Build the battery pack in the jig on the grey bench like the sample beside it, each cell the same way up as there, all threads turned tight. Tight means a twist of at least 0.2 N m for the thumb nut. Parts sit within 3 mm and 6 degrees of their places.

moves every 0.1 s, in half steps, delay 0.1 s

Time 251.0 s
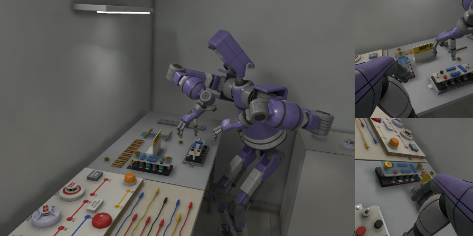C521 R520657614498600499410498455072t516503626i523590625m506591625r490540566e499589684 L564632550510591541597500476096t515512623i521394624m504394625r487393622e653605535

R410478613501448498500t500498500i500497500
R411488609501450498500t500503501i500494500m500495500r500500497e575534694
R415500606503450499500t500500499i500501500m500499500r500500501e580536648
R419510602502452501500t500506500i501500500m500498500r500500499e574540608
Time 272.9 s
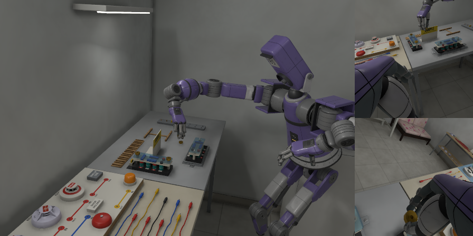C521 R510647582500600500533500405017t515530625i524563626m506562625r489543556e554603651 L622632499510591541597500476096t515512623i521394624m504394625r487393622e711605485

hold
hold
hold
hold
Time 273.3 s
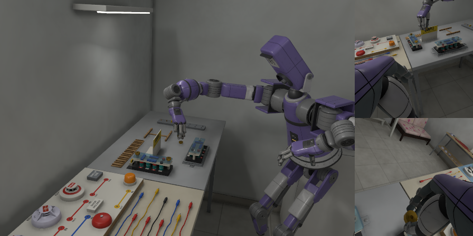C521 R510648582500600500533500405017t515530625i524563626m506562625r489543556e554603651 L622632499510591541597500476096t515512623i521394624m504394625r487393622e711605485

hold
hold
R505496502500490500500
R515494507500478500500
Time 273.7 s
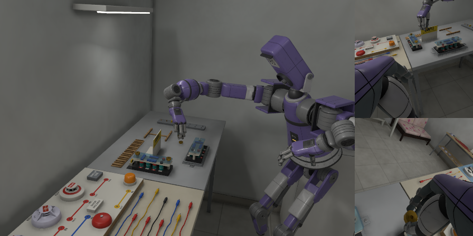C521 R510648582500600500533500406017t515530625i524563626m506562625r489543556e554603651 L622632499510591541597500476096t515512623i521394624m504394625r487393622e711605485

R523498513500462500500
R531506518501448498500
R539514520501436498500
R543520522503430499500
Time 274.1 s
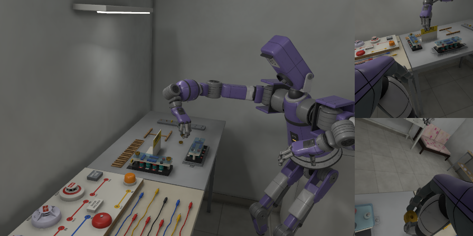C521 R516648585500600500561500421017t515530625i524563626m506562625r489543556e554604649 L622632499510591541597500476096t515512623i521394624m504394625r487393622e711605485

R542526523503428499500e498506475
R543532522503428499500e497506477
R543540522501430498500e499512487
R539548520501434498500e499518488
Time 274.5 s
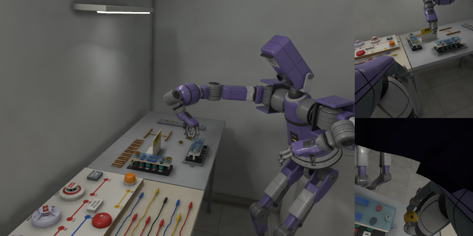C521 R525654590500600501593501462017t515530625i524563626m506562625r489543556e554606644 L622632499510591541597500476096t515512623i521394624m504394625r487393622e711604485

R529552518503450499500
R519550511502468501500
R509538504500486500500
R502524501
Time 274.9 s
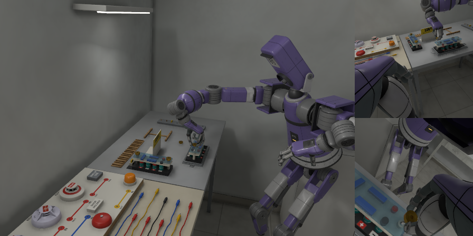C521 R530664593499600502600501493017t515530625i524563626m506562625r489543556e554610643 L622632499510591541597500476096t515512623i521394624m504394625r487393622e711605485

R500510500500500500500
hold
R500500500
hold
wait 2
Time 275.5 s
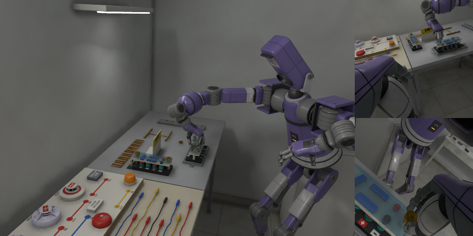C521 R530667593499600502600501494017t515530625i524563626m506562625r489543556e554612643 L622632499510591541597500476096t515512623i521394624m504394625r487393622e711605485

hold
R498500499
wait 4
R499502502496500500500
R499504502
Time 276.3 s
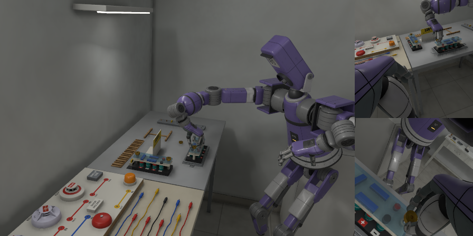C521 R530667593499600502600501494017t515530625i524563626m506562625r489543556e554612643 L622632499510591541597500476096t515512623i521394624m504394625r487393622e711605485

R499506502
R500506500
R501504498
R500504500
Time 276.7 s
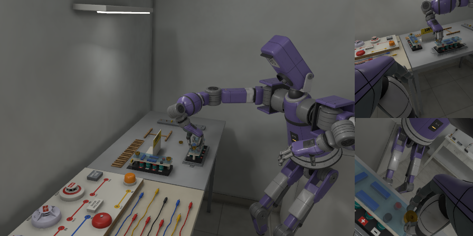C521 R530668593499600500600501494017t515530625i524563626m506562625r489543556e554612643 L622632499510591541597500476096t515512623i521394624m504394625r487393622e711605485

R500504500
R500506500
R500508500
R500508500
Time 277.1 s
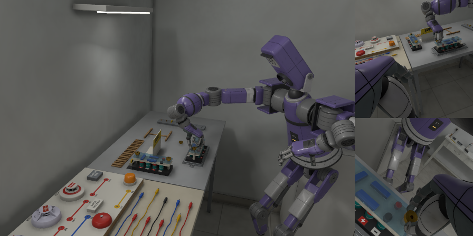C521 R530669593499600500600501494017t515530625i524563626m506562625r489543556e554613643 L622632499510591541597500476096t515512623i521394624m504394625r487393622e711604485

hold
hold
R500502500499546502500
R500502500499592502500e509500587
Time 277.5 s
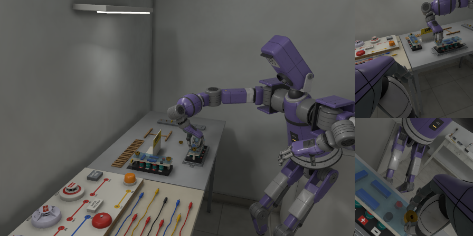C521 R530670593499600500600501491017t515530625i524563626m506562625r489543556e554613643 L622632499510591541597500476096t515512623i521394624m504394625r487393622e711605485

R499502502500610500500
R499502502500610500500
R500502500498610499500e532490604
R502502501497610501500
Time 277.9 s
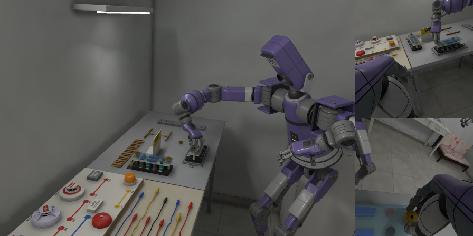C521 R530670593499600501563502423017t515530625i524563626m506562625r489543556e557614663 L622632499510591541597500476096t515512623i521394624m504394625r487393622e711605485

R502502501497604501500
R502502501498596499500
R503502499498588499500
R501502498500582500500
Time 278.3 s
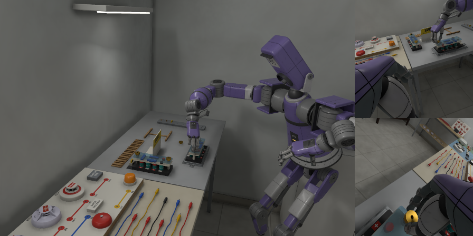C521 R530670594500600501495501400017t514530624i524562626m506562625r489543556e564610680 L622632499510591541597500476096t515512623i521394624m504394625r487393622e711605485

R503502499500580500500t504514496i498491497
R503502499500580500500
R502502496502584501500
R502502496502592501500
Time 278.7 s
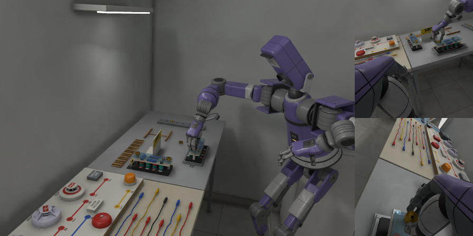C521 R530670594501600501440501420017t514530624i524562625m506562625r489543556e567609684 L622632499510591541597500476096t515512623i521394624m504394625r487393622e711605485

R502502496501600503500e473506457
R500502496501610503500
R500502496501612503500t506515496
R500502496502612501500e461510401
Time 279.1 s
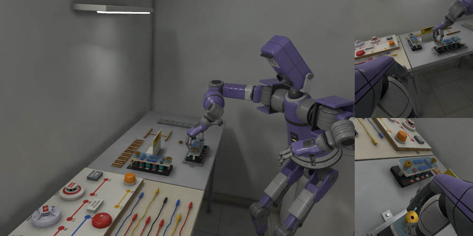C521 R530670594501600500402501482017t513529624i523562625m506562625r489543556e562610676 L622632499510591541597500476096t515512623i521394624m504394625r487393622e711605485

R500500496502612501500
R500502496502612501500e473498394
R500502496503612499500e480472399
R498500495504588500500e488462420
